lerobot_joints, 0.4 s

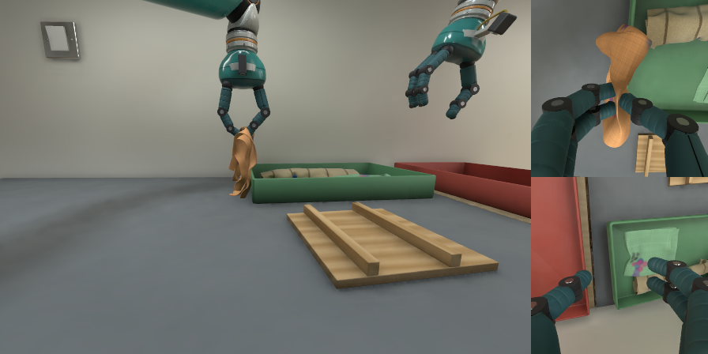R joints 114 66 -44 53 92 -114 -78, 628 -336 178, -2 27 -96, -10 96 27, 59, tips 0 -39 146, 12 38 147, -12 38 147. L joints 133 37 -82 56 -77 96 -36, 632 43 124, 0 -1 -100, 10 -99 1, 0, tips 0 8 142, 12 -9 145, -12 -9 145. Torso joints 316. Base. Head 0 10. Camera 180 0 113, 98 0 -18, 0 -100 0
{"right_j1.pos": 113.7, "right_j2.pos": 66.2, "right_j3.pos": -43.7, "right_j4.pos": 53.1, "right_j5.pos": 92.2, "right_j6.pos": -113.7, "right_j7.pos": -77.9, "right_grip.pos": 47, "right_thumb_x.pos": 0.0, "right_thumb_y.pos": -38.9, "right_thumb_z.pos": 145.6, "right_index_x.pos": 11.5, "right_index_y.pos": 37.6, "right_index_z.pos": 146.8, "right_middle_x.pos": -11.5, "right_middle_y.pos": 37.6, "right_middle_z.pos": 146.7, "left_j1.pos": 133.3, "left_j2.pos": 37.0, "left_j3.pos": -81.5, "left_j4.pos": 55.9, "left_j5.pos": -76.8, "left_j6.pos": 95.7, "left_j7.pos": -35.7, "left_grip.pos": 0, "left_thumb_x.pos": 0.0, "left_thumb_y.pos": 7.8, "left_thumb_z.pos": 142.4, "left_index_x.pos": 11.5, "left_index_y.pos": -8.7, "left_index_z.pos": 144.7, "left_middle_x.pos": -11.5, "left_middle_y.pos": -8.7, "left_middle_z.pos": 144.9, "t1.pos": 315.6, "forward.pos": 0.0, "left.pos": 0.0, "turn_left.pos": 0.0, "pan.pos": -0.1, "tilt.pos": 10.1}

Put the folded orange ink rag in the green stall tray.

{"right_j1.pos": 113.7, "right_j2.pos": 66.2, "right_j3.pos": -43.7, "right_j4.pos": 53.1, "right_j5.pos": 92.2, "right_j6.pos": -113.7, "right_j7.pos": -77.9, "right_grip.pos": 48, "right_thumb_x.pos": 0.0, "right_thumb_y.pos": -39.2, "right_thumb_z.pos": 145.6, "right_index_x.pos": 11.5, "right_index_y.pos": 37.9, "right_index_z.pos": 146.8, "right_middle_x.pos": -11.5, "right_middle_y.pos": 38.0, "right_middle_z.pos": 146.8, "left_j1.pos": 133.1, "left_j2.pos": 32.9, "left_j3.pos": -81.7, "left_j4.pos": 52.3, "left_j5.pos": -77.3, "left_j6.pos": 95.0, "left_j7.pos": -35.5, "left_grip.pos": 0, "left_thumb_x.pos": 0.0, "left_thumb_y.pos": -6.0, "left_thumb_z.pos": 135.3, "left_index_x.pos": 11.5, "left_index_y.pos": 3.0, "left_index_z.pos": 139.4, "left_middle_x.pos": -11.5, "left_middle_y.pos": 3.1, "left_middle_z.pos": 139.7, "t1.pos": 315.6, "forward.pos": 0.0, "left.pos": -0.1, "turn_left.pos": 0.0, "pan.pos": 0.0, "tilt.pos": 10.1}
